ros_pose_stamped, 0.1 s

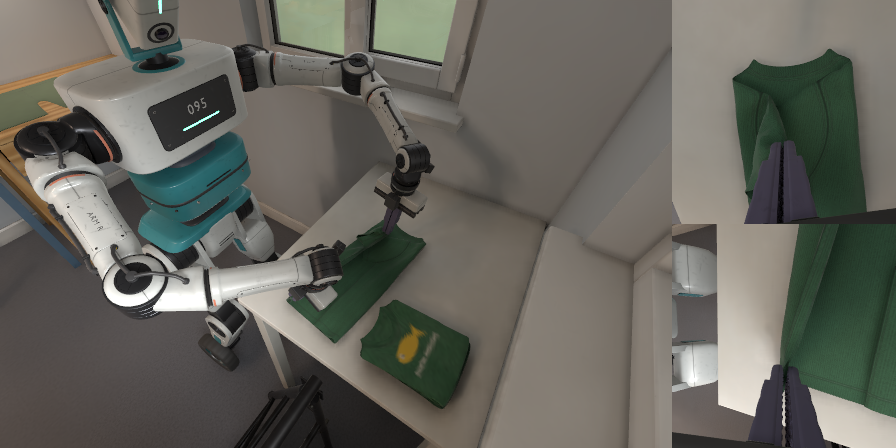R 413 -78 806, -45 9 -89, 87 -17 -46, 4. L 532 222 849, -14 3 -99, 97 -19 -14, 2. Base. Camera 737 -383 1507, -38 59 -72, 85 53 -1
right_pose: {position: {x: 0.4132, y: -0.0776, z: 0.8065}, orientation: {x: -0.748, y: -0.619, z: 0.150, w: 0.185}}
right_gripper: {position: 0.0043}
left_pose: {position: {x: 0.5316, y: 0.2220, z: 0.8494}, orientation: {x: -0.769, y: -0.635, z: 0.043, w: 0.054}}
left_gripper: {position: 0.0017}
base: {forward: 0.0000, left: 0.0000, turn_left: 0.000}

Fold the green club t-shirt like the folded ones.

right_pose: {position: {x: 0.4177, y: -0.0785, z: 0.8012}, orientation: {x: -0.744, y: -0.615, z: 0.165, w: 0.201}}
right_gripper: {position: 0.0066}
left_pose: {position: {x: 0.5468, y: 0.2199, z: 0.8334}, orientation: {x: -0.769, y: -0.635, z: 0.046, w: 0.055}}
left_gripper: {position: 0.0000}
